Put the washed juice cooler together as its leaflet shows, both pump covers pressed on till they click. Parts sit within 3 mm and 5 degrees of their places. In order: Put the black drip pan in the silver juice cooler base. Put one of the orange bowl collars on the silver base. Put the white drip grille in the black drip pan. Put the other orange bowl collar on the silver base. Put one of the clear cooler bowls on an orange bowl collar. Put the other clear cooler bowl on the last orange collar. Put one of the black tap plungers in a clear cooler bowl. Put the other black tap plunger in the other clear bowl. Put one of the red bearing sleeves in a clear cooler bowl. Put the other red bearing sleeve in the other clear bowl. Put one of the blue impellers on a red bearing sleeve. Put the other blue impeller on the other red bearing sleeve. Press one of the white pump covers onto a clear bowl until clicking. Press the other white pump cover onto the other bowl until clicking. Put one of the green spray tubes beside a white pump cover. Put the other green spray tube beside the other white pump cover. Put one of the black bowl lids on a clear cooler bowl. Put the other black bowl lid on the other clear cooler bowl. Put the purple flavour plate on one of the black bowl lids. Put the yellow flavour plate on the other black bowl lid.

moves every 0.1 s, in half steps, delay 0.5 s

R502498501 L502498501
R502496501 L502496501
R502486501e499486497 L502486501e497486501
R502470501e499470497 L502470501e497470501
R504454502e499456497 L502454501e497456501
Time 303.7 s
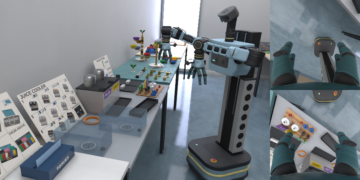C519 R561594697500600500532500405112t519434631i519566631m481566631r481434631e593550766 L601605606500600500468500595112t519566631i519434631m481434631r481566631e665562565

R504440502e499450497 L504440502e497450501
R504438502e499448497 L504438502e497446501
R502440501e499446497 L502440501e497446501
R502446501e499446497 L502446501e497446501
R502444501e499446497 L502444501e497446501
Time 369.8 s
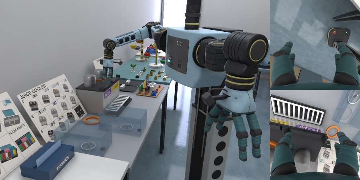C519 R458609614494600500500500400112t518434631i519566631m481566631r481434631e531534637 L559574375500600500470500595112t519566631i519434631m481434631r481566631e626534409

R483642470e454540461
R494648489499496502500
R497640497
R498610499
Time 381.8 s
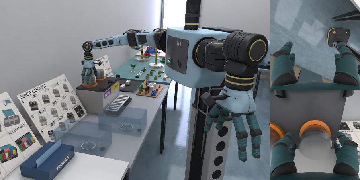C519 R428612634499600500472500404112t519436631i519564631m481563631r481436632e503545627 L559574375500600500470500595112t519566631i519434631m481434631r481566631e626534409

R502490501
hold
hold
Rr500500499
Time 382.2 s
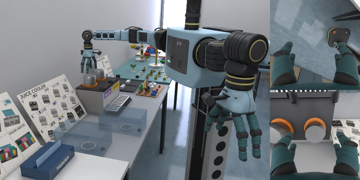C519 R428596634499600500472500404112t519436631i519564631m481563631r481436632e505541628 L559574375500600500470500595112t519566631i519434631m481434631r481566631e626534409

Rt500495498i500505498m500505498r500495497
Rt500484493i500515493m500516493r500484492
Rt500475487i500525487m500525487r500475487
Rt500476485i500525484m500525484r500475484
Ri500517487m500517487
Rt500493494r500491492
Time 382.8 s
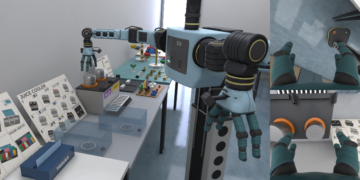C519 R428594634500600500472500404112t519436631i519564631m481563631r481436631e504541628 L559574375500600500470500595112t519566631i519434631m481434631r481566631e626534409

hold
hold
R504498486500490500500t500506504i500495503m500495503r500506504
R505498469500478500500r500506504
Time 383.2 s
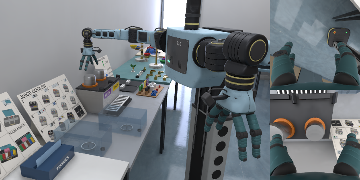C519 R428594634500600500472500404112t519409617i519589618m481588618r481411618e504541628 L559574375500600500470500595112t519566631i519434631m481434631r481566631e626534409

R508498440500456500500r500506504
R510500416500438500500t500505503i500495503
R511500395500422500500t500502501i500497502m500496502r500504502
R513500382500414500500t500506504i500491506m500490506r500510506
R513500376498410499500t500501500i500498501m500501499r500501500
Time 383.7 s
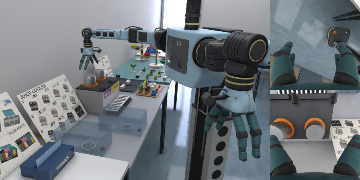C519 R428594633500600500473500404112t519407614i519593614m481589617r481409615e504541628 L559574375500600500470500595112t519566631i519434631m481434631r481566631e626534409

R514500374498408499500r500498499
R514500374498408499500t500498499m500505497
R514500374498406499500e466502478
R514500374498406499500e461502471
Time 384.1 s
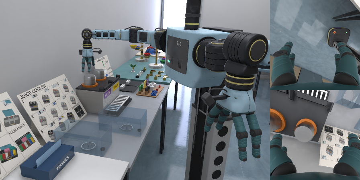C519 R429594623500600500499500400112t519414619i519587618m481585620r481414619e505541628 L559574375500600500470500595112t519566631i519434631m481434631r481566631e626534409

R514500374498408499500e458502467
R514500374498408499500
R514500374498408499500
R513498376500408500500
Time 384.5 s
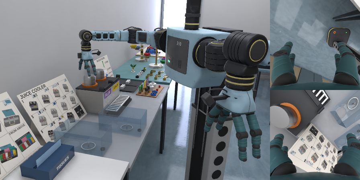C519 R431594599500600501557501418112t519416620i519584620m481583620r481416620e502542626 L559574375500600500470500595112t519566631i519434631m481434631r481566631e626534409

R513500376500408500500
R513500376498408499500
R513502376498408499500
R513500376497408501500
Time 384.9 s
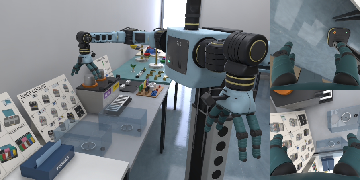C519 R433595576500600500592500461112t519415620i519584620m481585620r481415620e495543621 L559574375500600500470500595112t519566631i519434631m481434631r481566631e626535409

R515500377497408501500
R515500377497410501500
R514504379499410502500
R514522381499410502500
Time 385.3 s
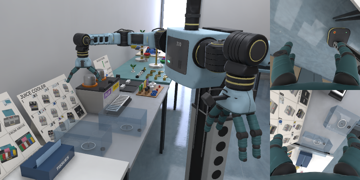C519 R435595554501600501599499517112t519415620i519584620m481585620r481415620e486544611 L559574375500600500470500595112t519566631i519434631m481434631r481566631e626535409

R512546389497416501500
R509586418497440501500
R506620454497464501500
R503636484
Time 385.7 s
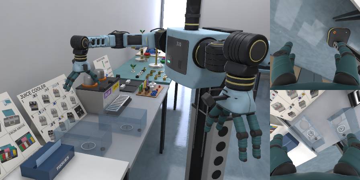C519 R437595532501600500574499567112t519415620i519584620m481585620r481415620e478545597 L559574375500600500470500595112t519566631i519434631m481434631r481566631e626535409

R503632499
R503606503
R502576505
R502544505
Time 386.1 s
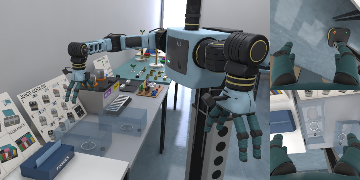C519 R439602513501600501533499594112t519415620i519584620m481585620r481415620e474548581 L559574375500600500470500595112t519566631i519434631m481434631r481566631e626535409

hold
hold
hold
hold
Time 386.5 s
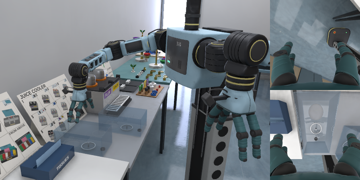C519 R439624510501600500526499597112t519415620i519584620m481585620r481415620e475557576 L559574375500600500470500595112t519566631i519434631m481434631r481566631e626535409

hold
hold
hold
R500500504
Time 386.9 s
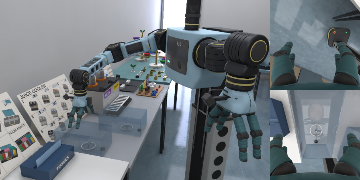C519 R439630510500600500527500596112t519415620i519584620m481585620r481415620e475560576 L559574375500600500470500595112t519566631i519434631m481434631r481566631e626535409

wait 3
R502510505
R503526508500498500500
R502544510
R503554508
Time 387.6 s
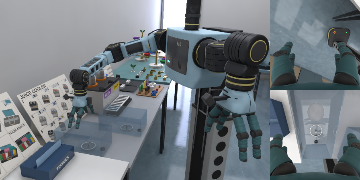C519 R439630511500600500527500596112t519415620i519584620m481585620r481415620e476560576 L559574375500600500470500595112t519566631i519434631m481434631r481566631e626535409

R502552505
R503544503
R501526503
R501512503
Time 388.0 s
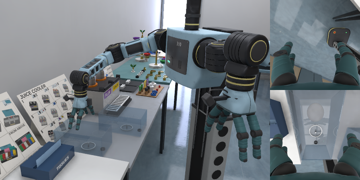C519 R439633511500600500527500596112t519415620i519584620m481585620r481415620e476560577 L559574375500600500470500595112t519566631i519434631m481434631r481566631e626535409

R501502503
Rt500505503i500494504m500494504r500506503
Rt500511507i500488508m500488508r500512507
Rt500511507i500488508r500512508
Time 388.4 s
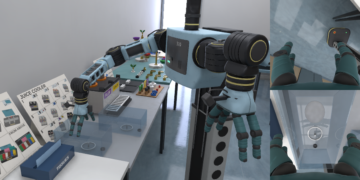C519 R439642512501600500526500597112t519415620i519584620m481585620r481415620e477564575 L559574375500600500470500595112t519566631i519434631m481434631r481566631e626535409

Ri500496502m500496502r500511507
Rt500511505i500482507m500482507r500514506
Rt500523508i500463511m500463511r500532510
Rt500534509i500446510m500447510r500549509
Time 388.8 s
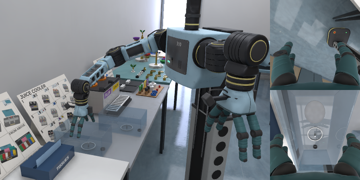C519 R439642512500600500526500597112t519418621i519582621m481582621r481418621e477565575 L559574375500600500470500595112t519566631i519434631m481434631r481566631e626535409

hold
Rm500448509
Ri500447509m500447509r500547508
hold
hold
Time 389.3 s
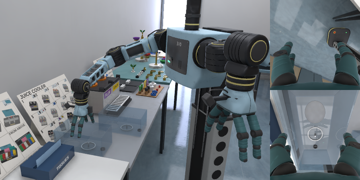C519 R439642512500600500526500597112t519423625i519577624m481577624r481423625e477564575 L559574375500600500470500595112t519566631i519434631m481434631r481566631e626535409

R501486503
R501464507
R501432527
R505404551
R507386580e500440586
R506380600e510440597
R505384613t500531508i500446509m500446509r500545508e523442603
R506390620
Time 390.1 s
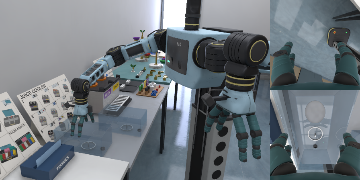C519 R439640512500600500526500597112t519425625i519577624m481577624r481425625e477564575 L559574375500600500470500595112t519566631i519434631m481434631r481566631e626535409

R506400629503502499500
R506410635
R508418640
R507422642
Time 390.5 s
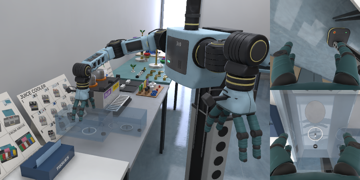C519 R440625521499600500526500597112t519425625i519577624m481577624r481425625e477555590 L559574375500600500470500595112t519566631i519434631m481434631r481566631e626535409

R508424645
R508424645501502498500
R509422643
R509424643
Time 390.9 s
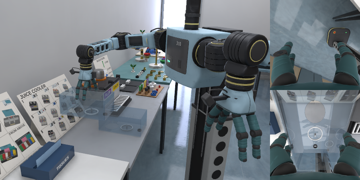C519 R441606544499600500526500596112t519425625i519577625m481577625r481425625e484547608 L559574375500600500470500595112t519566631i519434631m481434631r481566631e626534409

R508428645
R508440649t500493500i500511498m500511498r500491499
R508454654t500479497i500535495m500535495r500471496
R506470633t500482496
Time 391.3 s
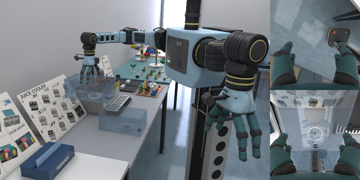C519 R441593569499600500527500596112t519425625i519577625m481577625r481425625e497542622 L559574375500600500470500595112t519566631i519434631m481434631r481566631e626534409

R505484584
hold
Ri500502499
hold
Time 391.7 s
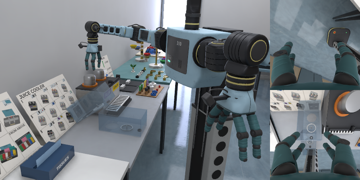C519 R443580594499600500527501596070t519449633i519535635m481535635r481459634e509538630 L559574375500600500470500595112t519566631i519434631m481434631r481566631e626534409

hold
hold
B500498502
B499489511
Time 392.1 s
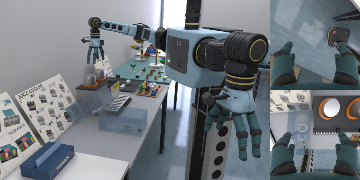C519 R443577611500600500527501596112t519431629i519568630m481568630r481432630e515537633 L559574375500600500470500595112t519566631i519434631m481434631r481566631e626534409

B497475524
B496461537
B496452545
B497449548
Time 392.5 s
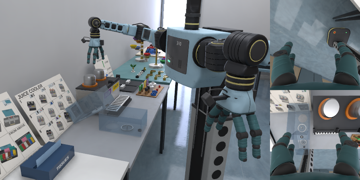C519 R443577611500600500527500596112t519431629i519569630m481569630r481432630e515537633 L559574375500600500470500595112t519566631i519434631m481434631r481566631e626534409

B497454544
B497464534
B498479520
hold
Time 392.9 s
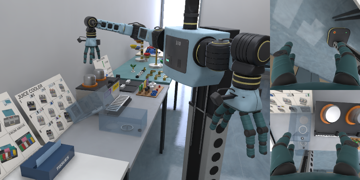C519 R436576610500600501521499598112t519431629i519569630m481569630r481432630e505537638 L567575382500600501463499593112t519566631i519434631m481434631r481566631e631534422

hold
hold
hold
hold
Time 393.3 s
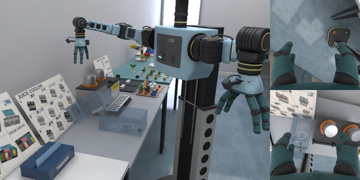C519 R419577613500600500509500600112t519431629i519569630m481569630r481432630e486537647 L578573404500600499452501588112t519566631i519434631m481434631r481566631e638534449

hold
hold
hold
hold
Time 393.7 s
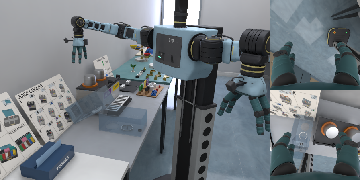C519 R419576610500600501507500600112t519431629i519569630m481569630r481432630e484537648 L580574403500600500451500587112t519566631i519434631m481434631r481566631e638534451

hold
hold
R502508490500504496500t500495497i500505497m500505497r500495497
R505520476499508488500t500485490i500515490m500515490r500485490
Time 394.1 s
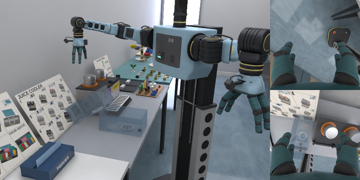C519 R418577612500600500507500600112t519431629i519569630m481569630r481432630e484537648 L580574405500600500451500587112t519566631i519434631m481434631r481566631e638534451

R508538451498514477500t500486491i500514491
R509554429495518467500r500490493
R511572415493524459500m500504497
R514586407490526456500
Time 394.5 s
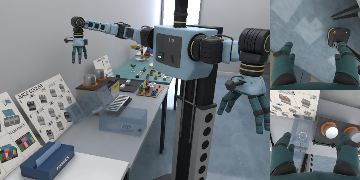C519 R418577611500600500507500600112t519431629i519569630m481569630r481432630e484537648 L580574404500600500451500587112t519566631i519434631m481434631r481566631e638534451

R518604418490524456500
R521616437489518462500
R520618461490510469500
R520612481491504476500
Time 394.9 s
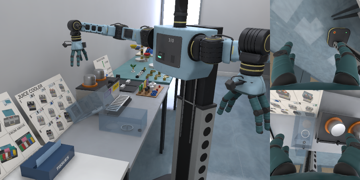C519 R419582604512599499514500599112t519417620i519582621m481582621r481418621e478539644 L580574404500600500451500587112t519566631i519434631m481434631r481566631e638534451

R517588492494502484500
R512562497495500491500
R507534499497500497500
hold
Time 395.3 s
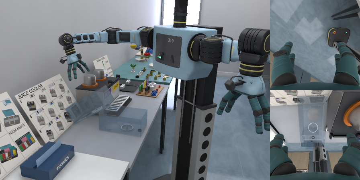C519 R422599589537592490528499596112t519417620i519584620m481583620r481417620e468545633 L580574404500600500451500587112t519566631i519434631m481434631r481566631e638534451

hold
hold
R502514501500500500500
R504532500501500498500
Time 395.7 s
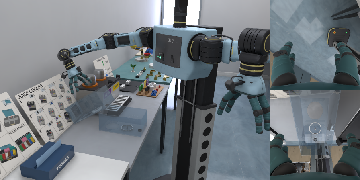C519 R425616586548587485530499595112t519417620i519584620m481583620r481417620e466551628 L580574404500600500451500587112t519566631i519434631m481434631r481566631e638534451

R512546499
R517550497
R521546497
R522540495
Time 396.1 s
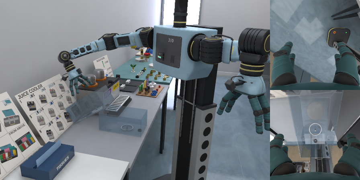C519 R426618586548586485530500595112t519417620i519584620m481583620r481417620e466552628 L580574404500600500451500587112t519566631i519434631m481434631r481566631e638534451

R517524497
hold
hold
R502500501t500506504i500494503m500494504r500507504
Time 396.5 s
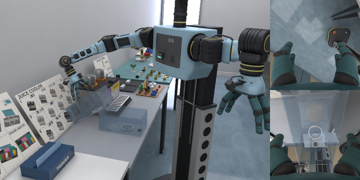C519 R427626586549586485530499595112t519417620i519584620m481583620r481417620e465554626 L580574404500600500451500587112t519566631i519434631m481434631r481566631e638534451

Rt500513508i500488507m500488508r500513508
Rt500512508i500488508m500488508r500512508
Rt500501500i500499500m500497501r500502501
R502502501t500510504i500483507m500481508r500515506
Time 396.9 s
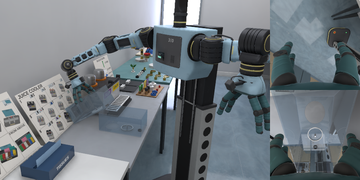C519 R430630585549586485530499595112t519417620i519584620m481583620r481417620e466555627 L580574404500600500451500587112t519566631i519434631m481434631r481566631e638534451

Rt500522507i500464510m500462511r500534509
Rt500532509i500450510m500448510r500548509
hold
hold
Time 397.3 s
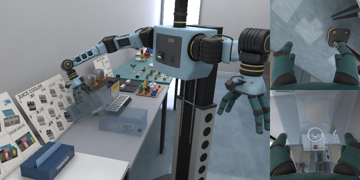C519 R430630585549586485530499595112t519422624i519580623m481580623r481422624e466555627 L580574404500600500451500587112t519566631i519434631m481434631r481566631e638534451

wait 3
R504496500501502503500
R507488499501500507500
R507480499503500512500
R510472498504500515500
R510470498505500518500
R512470499505500518500
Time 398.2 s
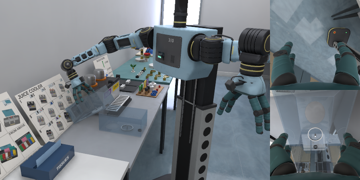C519 R430629585549586485530499595112t519425625i519577624m481578624r481425625e466555627 L580574404500600500451500587112t519566631i519434631m481434631r481566631e638534451

R510470498504500515500
R512472499504500515500
R512472497504500515500
R515474496504500515500
